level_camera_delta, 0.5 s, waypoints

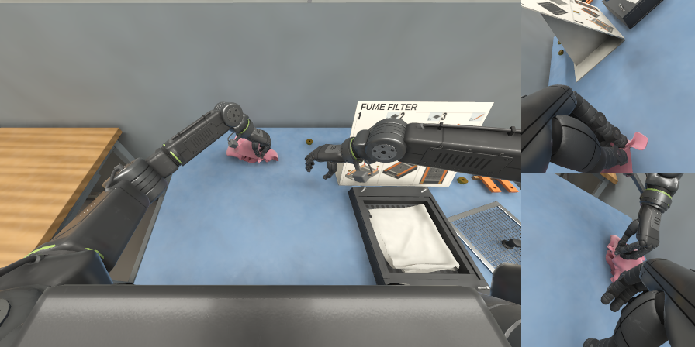R 172 429 303, 0 100 0, -82 0 58, 39, tips 13 14 104, 17 65 105, 3 65 105, -11 66 102, -23 67 92. L 3 493 431, 0 100 0, -99 0 -10, 0, tips 13 -29 106, 21 -40 105, 3 -42 106, -10 -38 102, -23 -40 92. Base. Head 0 55. Camera 582, 0 82 57, 100 0 0

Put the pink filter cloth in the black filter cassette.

R500500500500500500499t500500500i500500500m500500501r500500500l500499500 L431439436500499500500t502475490i495510496m500507496r500499500l500500500 B500500500
